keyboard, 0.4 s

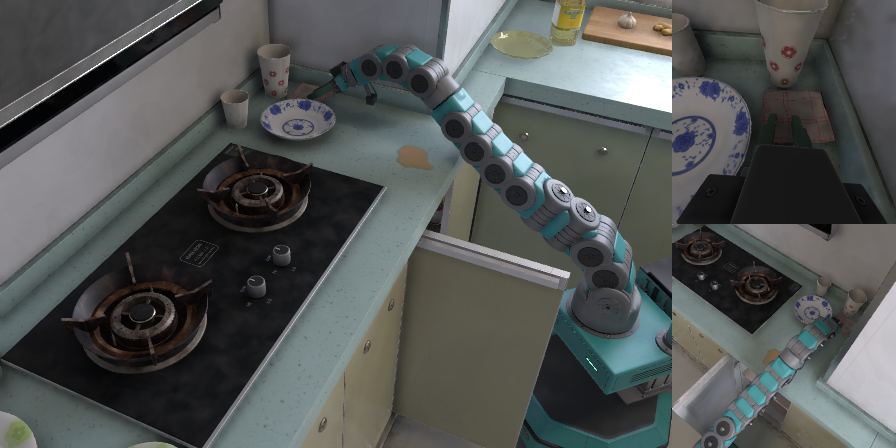R -46 951 1687, -69 61 39, 49 0 87, 22. Camera 1782, 1 64 77, 100 -1 0

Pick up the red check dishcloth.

> a1 f6 w1
